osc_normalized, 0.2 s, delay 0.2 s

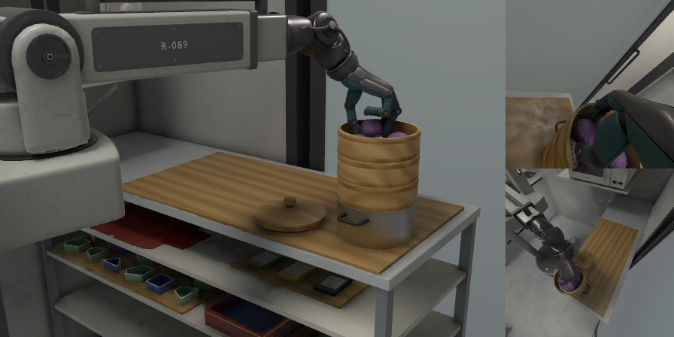R 704 -39 229, 10 3 -99, 84 -54 7, 41, tips 15 17 122, 24 73 123, 6 73 123, -9 31 77, -18 32 69. Base. Camera -195 -826 523, 57 76 -31, 79 -61 -2

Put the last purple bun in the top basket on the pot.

[0.002, -0.003, -0.007, 0.000, 0.000, 0.000, -0.05, 0.000, 0.000, 0.000, 0.000, 0.014, 0.000, 0.000, 0.014, 0.000, 0.000, 0.000, 0.000, -0.002, 0.001, 0.012, 0.000, 0.000, 0.000]
